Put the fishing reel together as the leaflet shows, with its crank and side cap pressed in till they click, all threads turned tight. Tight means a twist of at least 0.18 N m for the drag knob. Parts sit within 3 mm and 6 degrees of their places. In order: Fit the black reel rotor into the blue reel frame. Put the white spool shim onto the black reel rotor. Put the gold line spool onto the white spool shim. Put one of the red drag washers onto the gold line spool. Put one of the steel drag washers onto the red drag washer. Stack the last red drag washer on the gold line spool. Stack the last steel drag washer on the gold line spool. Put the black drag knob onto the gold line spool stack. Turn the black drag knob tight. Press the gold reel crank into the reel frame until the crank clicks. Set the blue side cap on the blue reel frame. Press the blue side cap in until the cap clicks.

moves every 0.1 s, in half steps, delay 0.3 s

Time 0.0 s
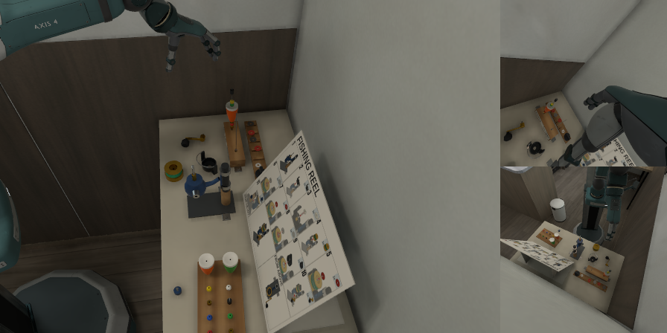C551 R468641451500600500586500551096t515488623i521606624m504606625e370603388

hold
Rm500498500
Ri498500500m500481499
Ri496500500m500456485
Ri495500500m501445462
Rm502459456
Ri498500500m502482469
Rm501496487
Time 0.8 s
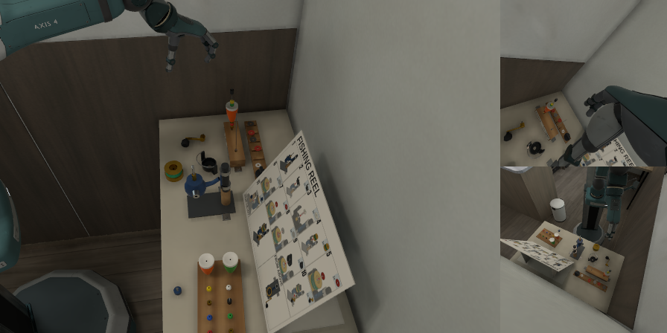C551 R468641451500600500586500551092t515488623i519605624m504584623e370603388

Rm500499494
Rt500501500i499499500m500500495
R498510502t500511501i499489501
R494524504500498498500t500514501
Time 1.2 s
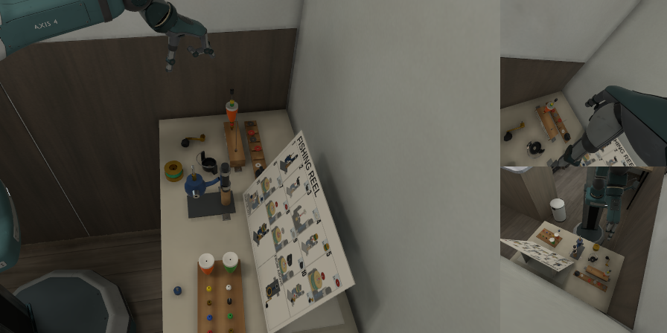C551 R468641451500600500586500551072t515488623i516605624m506544578e370603388

R490548510502496494500t500515501i500486501
R486572516504494490500t500513500i501487500
R482592520504492490500t500513500i501487500
R478604522504490490500t500513500i500488500
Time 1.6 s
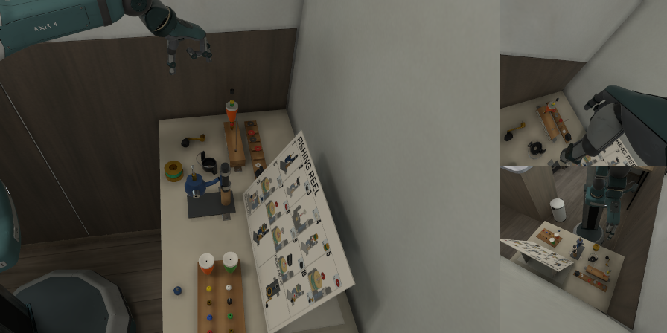C551 R468645452501600501585499552055t515499624i515595625m506544574e369603388

R478610524504490488500t500512500i500488500
R478610522504492488500t500510500i500488500
R480612520504492488500t500509500i500489500
R482612520504492488500t500508500i500495500
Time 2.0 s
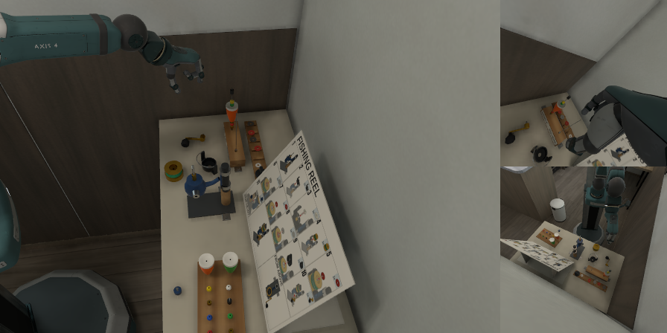C551 R464666456509600504582490557031t515515624i515578625m506544574e365601387

R486612516504494490500t500503500i500496500
R492614514504496490500i500499500
R500608506504498492500t501507498i501491498m500500499
R506598498502500494500t500502500i500498500m500500501
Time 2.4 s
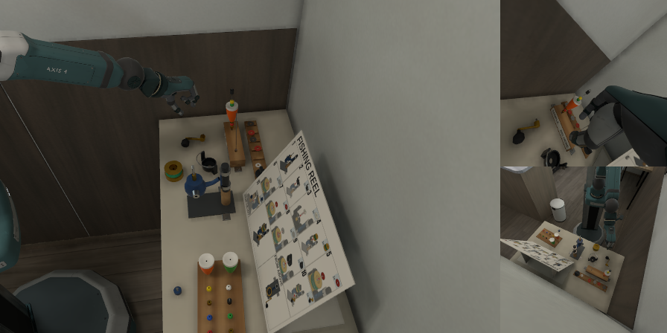C551 R460690460517598507577482561015t515526625i516567625m506543574e367602390

R512576492502502496500t501509498i501492498m500500499
R514552492t499498501i499504501m500500501
R510528494
R504510496
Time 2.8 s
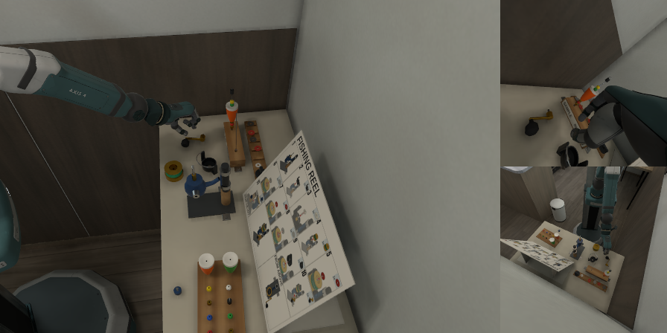C551 R461713461522597510575477562009t516529624i516562625m506543574e376608396

R500500498500500500500
hold
hold
hold
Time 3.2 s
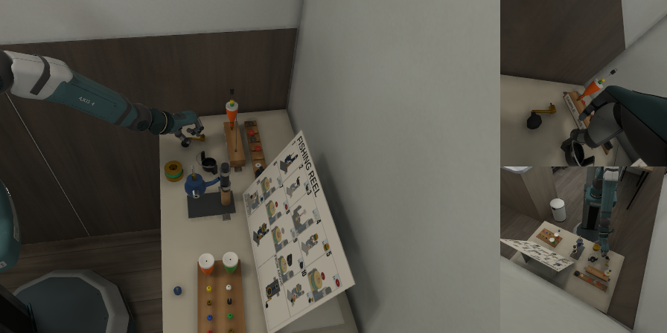C551 R462718460523597510575476561012t515528625i515565626m506543575e380612398

R504512498
R506526498500502500500
R512544496
R516556492500504500500
R520554490502504500500
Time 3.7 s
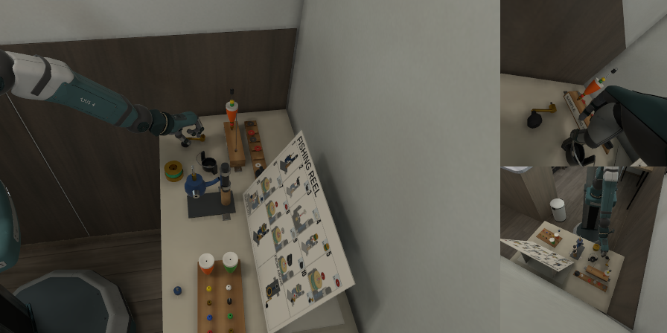C551 R462719460523597510575476561012t515528625i515565626m506543575e380612399

R520546488500504500500
R516534488500504500500
R514522488
R508510492
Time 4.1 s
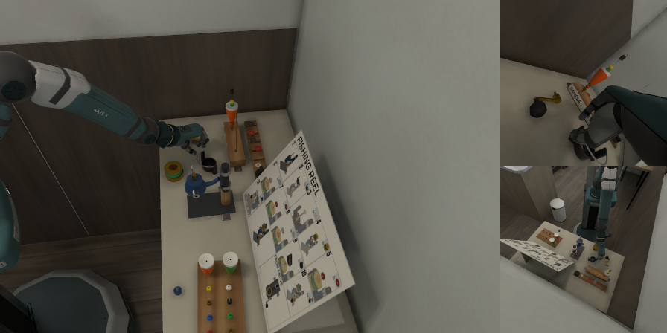C551 R466731458523597510577476559012t515528625i515565626m506543575e387619402

hold
hold
Rt500506500i500495500
hold
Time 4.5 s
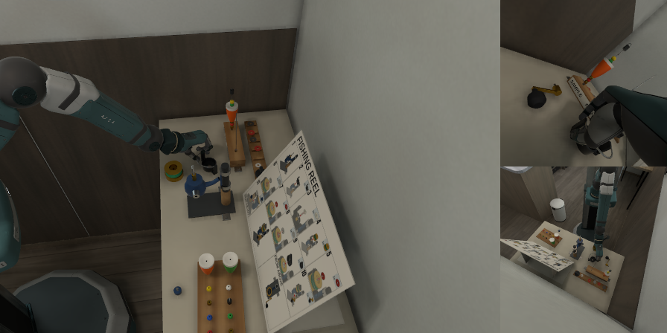C551 R469735456523597509578476558012t515528625i515565626m506543575e390622402

Rt500506500i500494500
Rt500505500i501494500
Rt500501499i500498499
Rt501512496i502488496m500500498
Rt502524490i504477490m500500497
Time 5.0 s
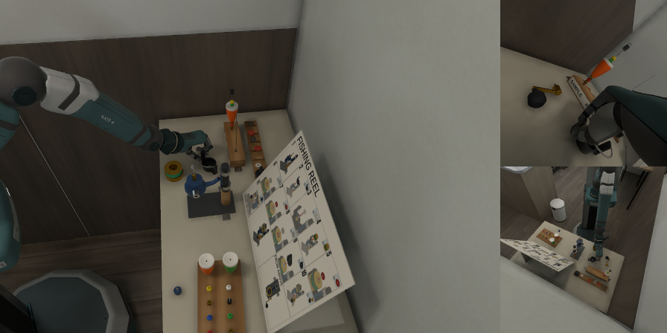C551 R469735456523597509578476558004t515533625i515561626m506543575e390622402

Rt504532485i506470485m500500497
R502498500m500500497
R502484500t505530486m500500497
R500466500m500500497
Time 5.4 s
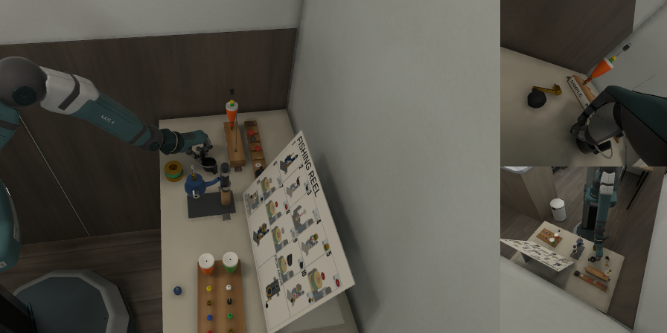C551 R469735456523597509578476558001t515535624i516558625m506544573e390622402

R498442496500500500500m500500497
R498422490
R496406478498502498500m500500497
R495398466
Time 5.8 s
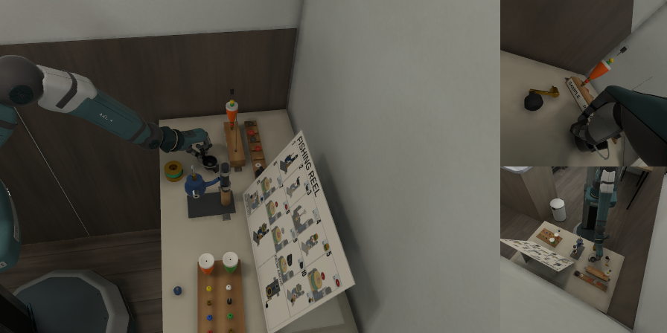C551 R469733456523597509578476558000t515536624i516558625m506544570e389620401

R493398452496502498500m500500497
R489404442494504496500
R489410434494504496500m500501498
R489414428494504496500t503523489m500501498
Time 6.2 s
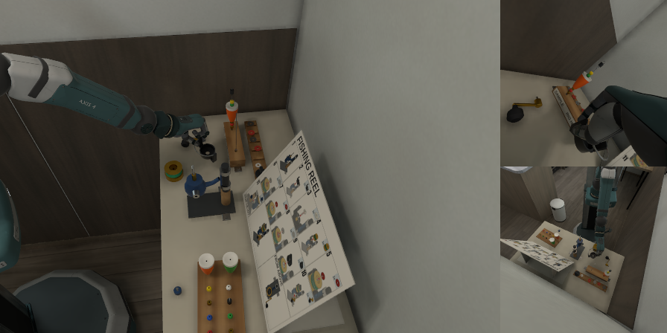C551 R468712452524597508578475557000t515536624i516558625m506544566e379610394

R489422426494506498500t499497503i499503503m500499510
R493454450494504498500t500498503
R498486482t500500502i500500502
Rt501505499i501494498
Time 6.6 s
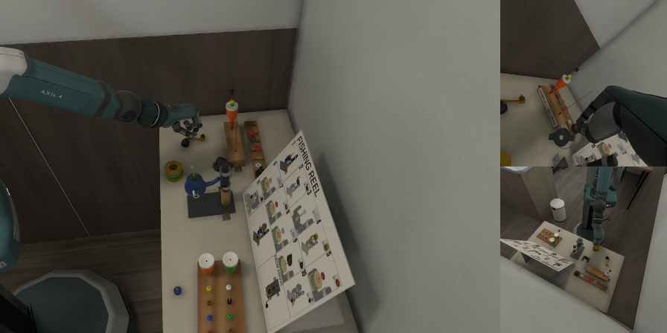C551 R466692438528596504579475556000t515543622i517551623m506545564e365600383

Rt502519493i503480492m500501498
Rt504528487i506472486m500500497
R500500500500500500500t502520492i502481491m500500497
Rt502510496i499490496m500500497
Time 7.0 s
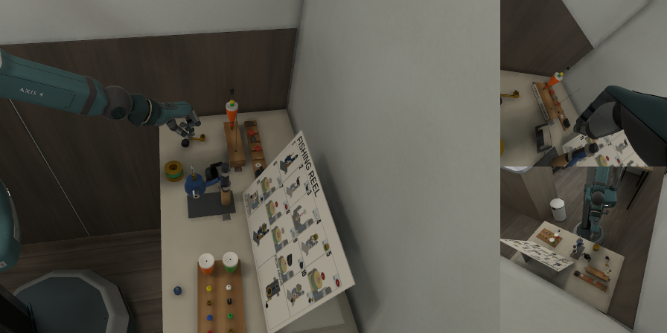C551 R465686432529596501580475555000t515541625i516553626m506543574e360598379

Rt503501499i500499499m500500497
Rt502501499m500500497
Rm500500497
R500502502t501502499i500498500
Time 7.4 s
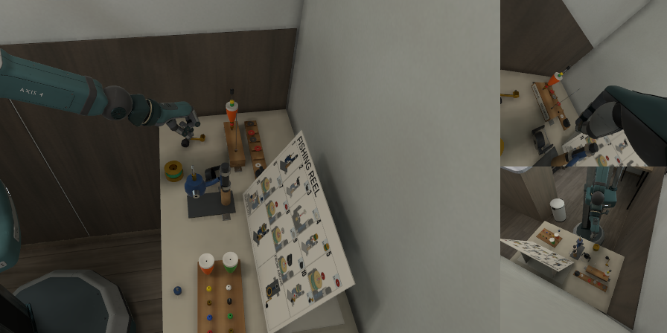C551 R465686432529596501580475555000t513543624i517551625m506544570e360598379

R498508512500498500500t501498499i500502500m500500501
R494516526502496502500t501490500i499509500m500500505
R489528548504494502500t501485500i499514500m500500506
R487540566504492502500m500500506
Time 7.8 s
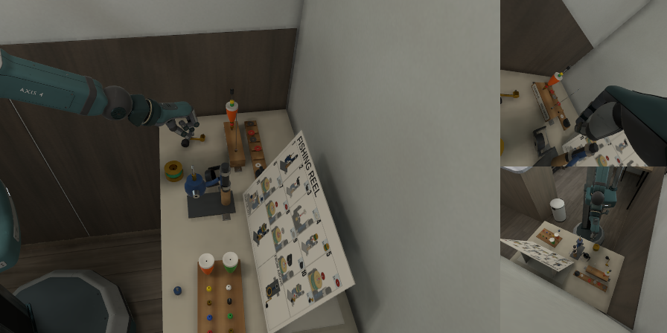C551 R465686432529596501580475555000t513541624i517553625m507544567e360598379

R485552580506490504500i499507500m500500502
R485560586506490504500t500498501i499503500m500500502
R487566582506492504500
R491568572506494504500
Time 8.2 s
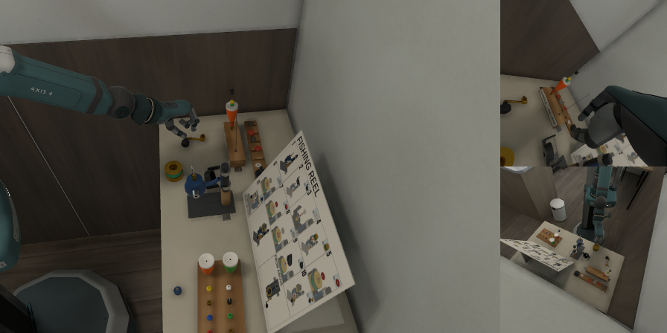C551 R463691439528596504578475558007t514531623i516563626m507543572e364600383

R499568548
R506562524502500502500
R510548506t501501500
R510534498
